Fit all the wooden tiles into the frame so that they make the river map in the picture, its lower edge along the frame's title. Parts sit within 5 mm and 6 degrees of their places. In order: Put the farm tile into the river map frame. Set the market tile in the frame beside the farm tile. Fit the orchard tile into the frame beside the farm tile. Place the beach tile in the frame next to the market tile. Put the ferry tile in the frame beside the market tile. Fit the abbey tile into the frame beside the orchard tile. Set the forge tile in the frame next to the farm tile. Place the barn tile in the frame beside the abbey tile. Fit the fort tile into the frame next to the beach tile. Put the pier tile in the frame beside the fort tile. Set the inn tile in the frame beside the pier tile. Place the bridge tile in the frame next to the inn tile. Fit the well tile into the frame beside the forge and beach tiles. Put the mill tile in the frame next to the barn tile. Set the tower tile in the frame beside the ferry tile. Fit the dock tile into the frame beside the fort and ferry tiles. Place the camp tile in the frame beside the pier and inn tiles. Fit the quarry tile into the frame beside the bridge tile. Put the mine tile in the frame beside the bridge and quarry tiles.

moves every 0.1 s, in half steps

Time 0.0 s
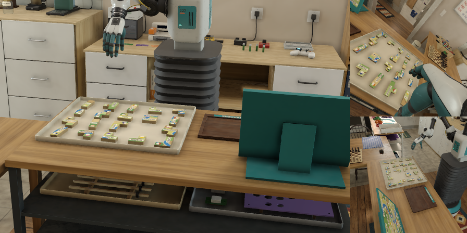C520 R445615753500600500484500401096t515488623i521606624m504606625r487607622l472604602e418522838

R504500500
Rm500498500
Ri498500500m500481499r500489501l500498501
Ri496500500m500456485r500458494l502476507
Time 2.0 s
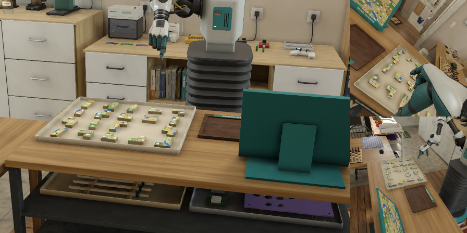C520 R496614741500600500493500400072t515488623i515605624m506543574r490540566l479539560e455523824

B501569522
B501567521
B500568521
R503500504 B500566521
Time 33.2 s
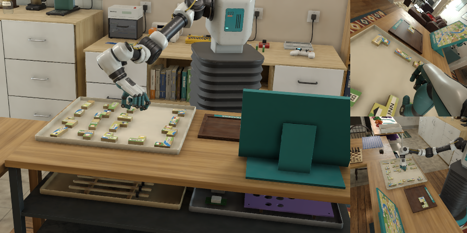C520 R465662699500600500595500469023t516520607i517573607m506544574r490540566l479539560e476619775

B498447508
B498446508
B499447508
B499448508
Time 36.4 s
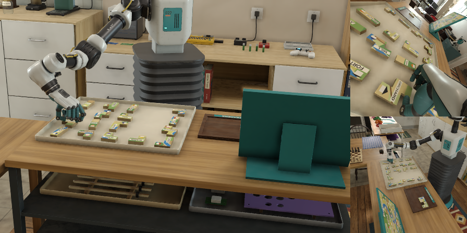C520 R407671683501600501597500475023t516520607i517573607m506544574r490540566l479539560e414620759

R504520502
R504512502
hold
hold
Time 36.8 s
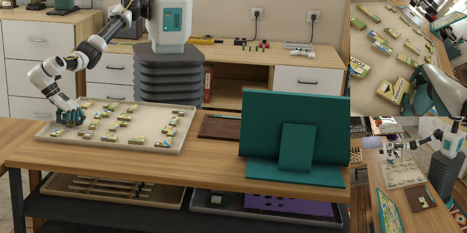C520 R407673683500600500597500475023t516520607i517573607m506544574r490540566l479539560e415621758

hold
Rt501512500i501489501
hold
Ri501489500
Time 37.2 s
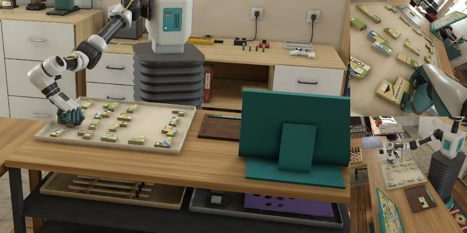C520 R407673683500600500597500475012t517528607i517566609m506544574r490540566l479539560e415621758

Rt500501500i500499499
Rt500498498i501495497m500500499r500500499l500500499
Rt501503496i502492495m500500497r500500497l500500497
Rt501506496i502490495
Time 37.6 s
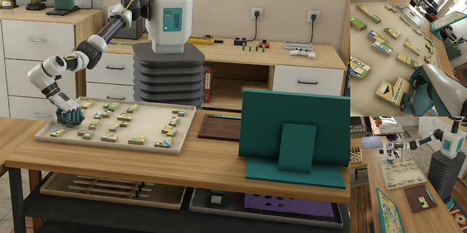C520 R407673683500600500597500475013t517526606i518565607m506544572r490540564l479539558e415621758

Rm500500497r500500497l501500497
Rt500509497i501489496m500500497r500500497l501501498
Rm500500497l501501498
Ri502488495m500500497r500500497l500500498
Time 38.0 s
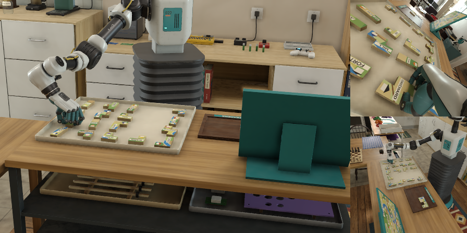C520 R407673683500600500597500475012t517527607i517565608m506544568r490540561l479540555e415621758

Rm500500497l500500498
Rm500500497r500501497l500500498
hold
Rm500500497r500501498l500501498
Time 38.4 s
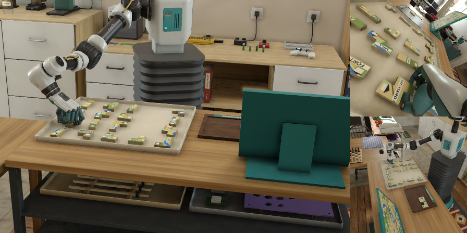C520 R407673683500600500597500475012t517527607i517565608m506544565r490541558l479540553e415621758

hold
hold
Rt500509496m500501499r500501499l500501499
hold
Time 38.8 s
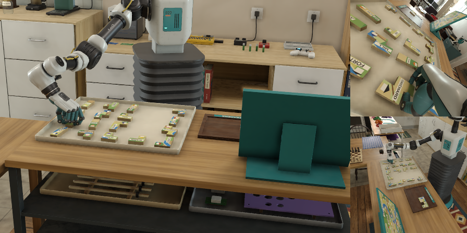C520 R407673683500600500597500475012t517527607i517565608m506544563r490542556l478542551e415621758

hold
R504488500
R504474500
R509458500500506500500
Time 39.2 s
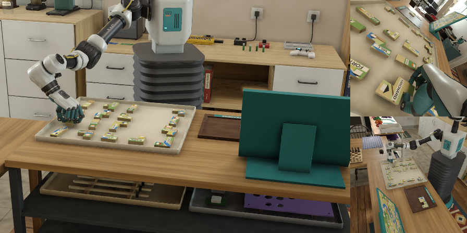C520 R407670683500600500597500475013t517527607i517565608m506545562r490542556l478542551e414620758

R517452502499512502500
R533454501499526502500
R551466502499540502500
R562482503500546500500
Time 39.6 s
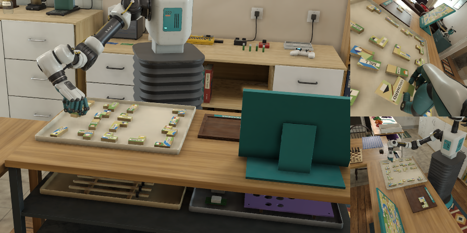C520 R414662683499600500589501455013t517527607i517565608m506545562r490542556l478542551e409624767

R560494502500544500500
R545500501500532500500
R528500499500518500500
R512500499
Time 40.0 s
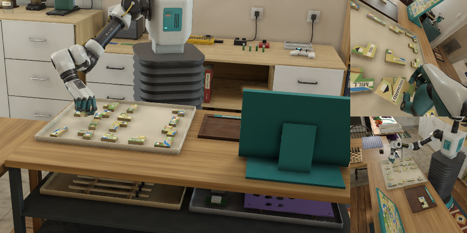C520 R422661684499600500579501439013t517527607i517565608m506545562r490542556l478542551e409630773

hold
hold
hold
hold
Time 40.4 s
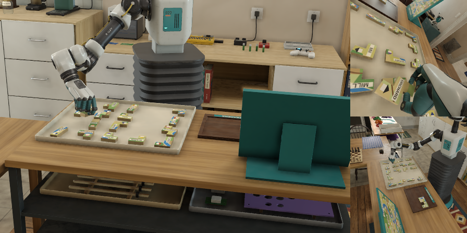C520 R422661684499600500579501439013t517527607i517565608m506545562r490542556l478542551e408630773

B502505504
B505513511
B509523518
B512533525
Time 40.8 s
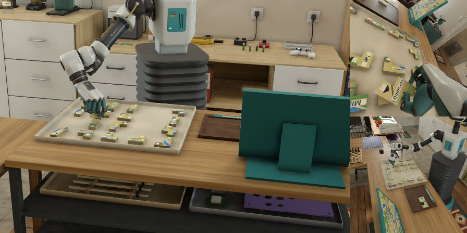C520 R434662680499600500581501442013t517527607i517565608m506545562r490542556l478542551e416630770

B515542532
B518549538
B520553542
B521559545
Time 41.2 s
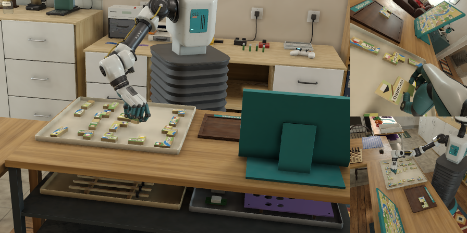C520 R476662669498600500588502452013t517527607i517565608m506545562r490542556l478542551e444630758

R498498508 B523563546
B523567551
B522565551
B521562548
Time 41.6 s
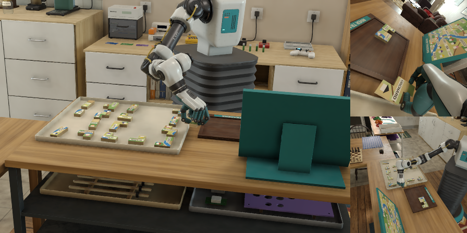C520 R531662665499600500594501466013t517527607i517565608m506545562r490542556l478542551e484629748

B520559547
B519554543
B518549539
B515542533
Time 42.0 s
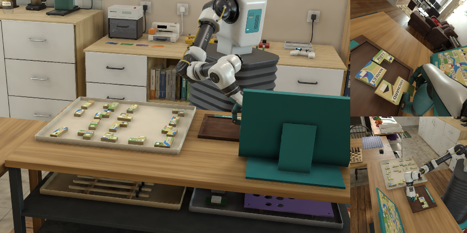C520 R576661667499600499597501478013t517527607i517565608m506545562r490542556l478542551e521629743

B512534527
B509525520
B506516512
B503506505
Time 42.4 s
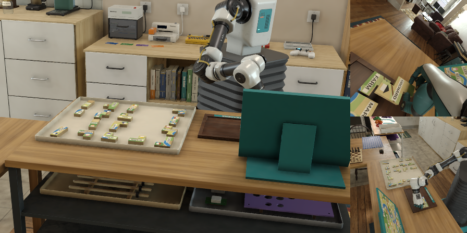C520 R594661670498600499598501483013t517527607i517565608m506545562r490542556l478542551e539629743

hold
hold
hold
hold
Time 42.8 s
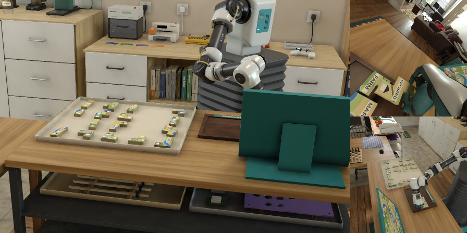C520 R594661670499600499599501483013t517527607i517565608m506545562r490542556l478542551e539629743

hold
hold
R496512503502500501500
R494524503504500500500
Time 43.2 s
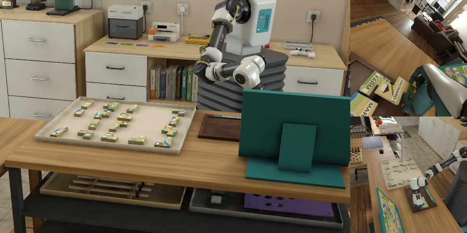C520 R593663670499600500598501483013t517527607i517565608m506545562r490542556l478542551e539629743

R491532504506500501500
R493534505504500500500
R495530504
R499524502
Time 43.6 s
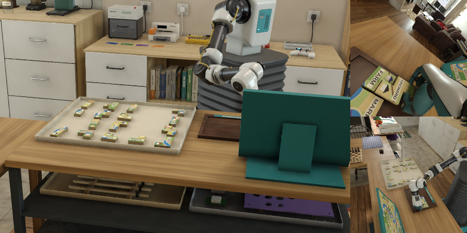C520 R592669671499600503599502483013t517527607i517565608m506545562r490542556l478542551e540631744

R500518500
R502514501
R503510504
R504506505t500507497i502491496r499501500
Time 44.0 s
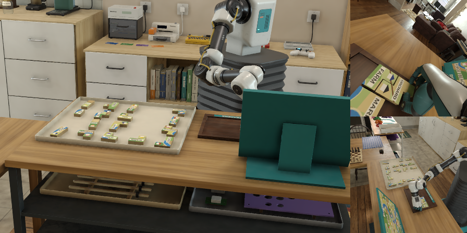C520 R592672671499600503598502483013t517527607i517565608m506545562r490542556l478542551e541632744

R502504505t500502499i501497499r500501500
Rt500499500i500501500r500499500
R501502503t500496501i499503500r500499500
Rt499494500i499505500
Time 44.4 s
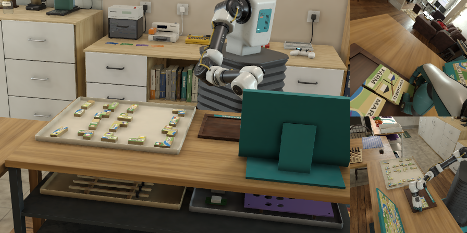C520 R593672671499600503598502483016t517524608i517567609m506545562r490542556l478542551e541632745

hold
Rt500499499i500503499m500499503r500500502l500499502
Rt500501499m500499506r500499503l500499503
Rt500502499m500500507r500499507l501498506
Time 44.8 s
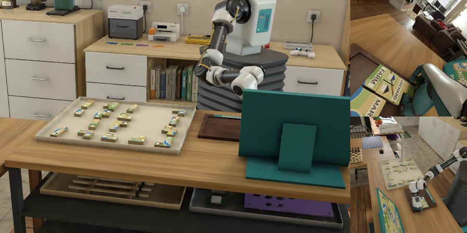C520 R593672671499600503598502483020t517522607i517571608m506544567r490541559l478541553e541632745

Rm500500506r500499506l500499504
R499500502t500501500m500500506
Rr500500502l500500502
Rr500500502
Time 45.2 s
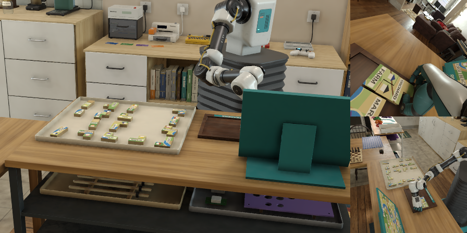C520 R592672671499600503598502483019t517523606i517571608m506544574r490540564l478540557e541632745

Rr500500502
Rl501500501
hold
R501496503l500500501
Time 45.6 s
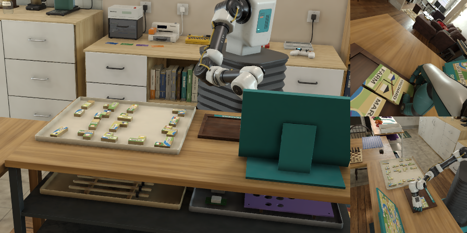C520 R592672671499600503598502483019t517523606i517571608m506544574r490540566l479540558e541632745

R501486503l500499501
R497472501500504500500
R492460498500510500500
R477458493500524500500t500497500i500503500
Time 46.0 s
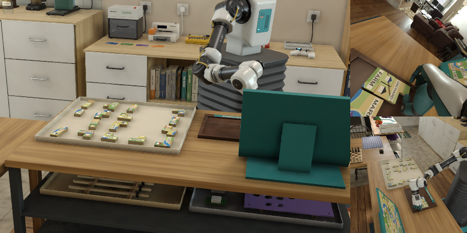C520 R591666670499600503598502478019t517523606i517571608m506544574r490540566l479539559e538630744

R461464484500542500500
R446476479500558500500
R440490476500566500500
R439498475498568499500
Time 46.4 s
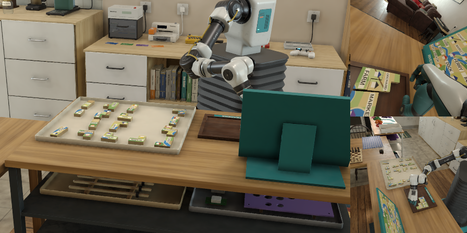C520 R580662666500600503581502441023t517521606i517574608m506544574r490540566l479539559e525625747

R438502472498568499500
R438500472498568499500
R438500472499570502500
R439500475499570502500
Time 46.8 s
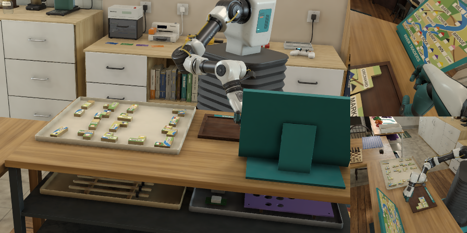C520 R567661660501600502544501410023t517521606i517574608m506544574r490540566l479539559e516621750

R439502475499568502500
R439502475499568502500
R440502473499570502500
R440502473499570502500
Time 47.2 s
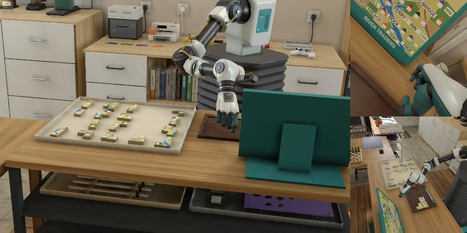C520 R555662654502600501498501400023t517521606i517574608m506544574r490540566l479539559e517623751

R439502475499570502500
R439502475499570502500
R440502473499570502500
R440502473501568503500
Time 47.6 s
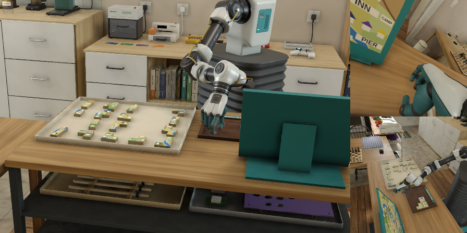C520 R542662649501600500451500413023t517521606i517574608m506544574r490540566l479539559e526627748

R440500473501568503500
R442500477502566501500
R446502479502562501500
R459502483501550503500
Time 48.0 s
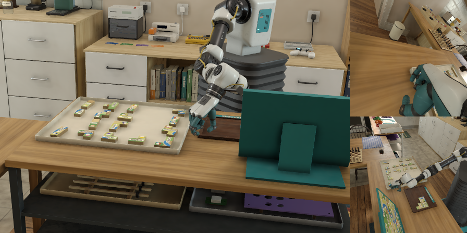C520 R530662643501600500418501443023t517521606i517574608m506544574r490540566l479539559e540625740

R478502491501530503500
R492502498499514502500
hold
R501500503500502500500
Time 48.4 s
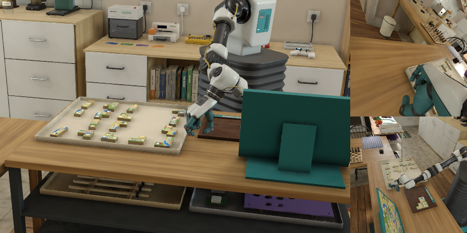C520 R527662642500600500413500451023t517521606i517574608m506544574r490540566l479539559e546623736

hold
hold
hold
B501503494
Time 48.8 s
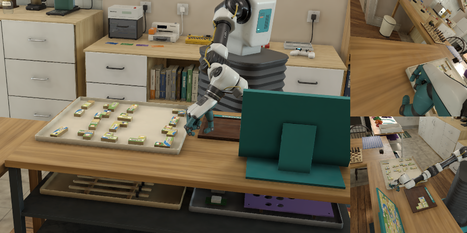C520 R527662643500600500413500451023t517521606i517574608m506544574r490540566l479539559e546623736

B502508483
B503515470
B505520459
B507525449
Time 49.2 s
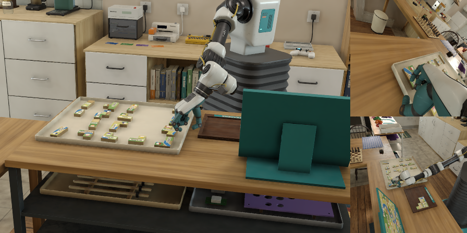C520 R515661653500600500408500460023t517521606i517574608m506544574r490540566l479539559e543623743

B508529441
B509533434
B510535428
B511536424
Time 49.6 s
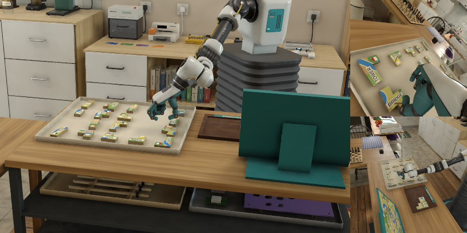C520 R492661679500600500402500480023t517521606i517574608m506544574r490540566l479539559e539623760

B511537423
B511537424
B510536427
B509534431
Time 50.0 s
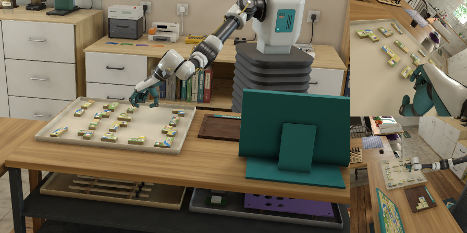C520 R474662711500600500400500503023t517521606i517574608m506544574r490540566l479539559e538623780

B508530438
B508526445
B506521456
B504516466
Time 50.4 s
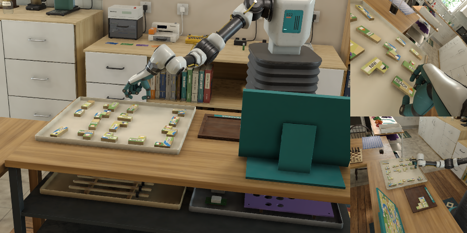C520 R467662735500600500402500518023t517521606i517574608m506544574r490540566l479539559e540623794

B502511478
hold
hold
hold
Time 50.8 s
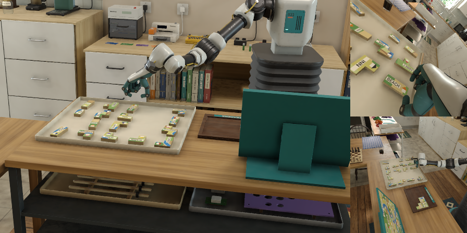C520 R465662740500600500402500521023t517521606i517574608m506544574r490540566l479539559e541623798

hold
hold
R499512506
R494526508500502500500
